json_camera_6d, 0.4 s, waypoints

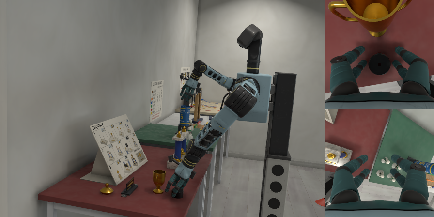R 140 -74 2144, -42 84 33, -7 -39 92, 48, tips 19 -32 131, 19 32 131, -19 33 131, -19 -33 131. L 52 355 1480, -42 86 30, 43 -10 90, 64, tips 18 40 131, 19 -40 131, -19 -39 131, -19 39 131. Base. Camera 587, 6 -99 -14
{"right": {"position": [0.140, -0.074, 2.144], "rotation": [-0.904, -0.363, -0.224, -0.069, -0.394, 0.917], "gripper": 0.048, "thumb": [0.019, -0.032, 0.131], "index": [0.019, 0.032, 0.131], "middle": [-0.019, 0.033, 0.131], "ring": [-0.019, -0.033, 0.131]}, "left": {"position": [0.052, 0.355, 1.480], "rotation": [-0.798, -0.506, 0.326, 0.432, -0.103, 0.896], "gripper": 0.064, "thumb": [0.018, 0.040, 0.131], "index": [0.019, -0.040, 0.131], "middle": [-0.019, -0.039, 0.131], "ring": [-0.019, 0.039, 0.131]}, "base": [0.000, 0.000, 0.000]}

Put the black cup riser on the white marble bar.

{"right": {"position": [0.140, -0.074, 2.145], "rotation": [-0.904, -0.363, -0.224, -0.069, -0.393, 0.917], "gripper": 0.049, "thumb": [0.019, -0.033, 0.131], "index": [0.019, 0.032, 0.131], "middle": [-0.019, 0.033, 0.131], "ring": [-0.019, -0.033, 0.131]}, "left": {"position": [0.051, 0.355, 1.480], "rotation": [-0.798, -0.507, 0.326, 0.431, -0.103, 0.896], "gripper": 0.044, "thumb": [0.018, 0.031, 0.131], "index": [0.019, -0.032, 0.131], "middle": [-0.019, -0.031, 0.131], "ring": [-0.019, 0.034, 0.131]}, "base": [0.000, 0.000, 0.000]}
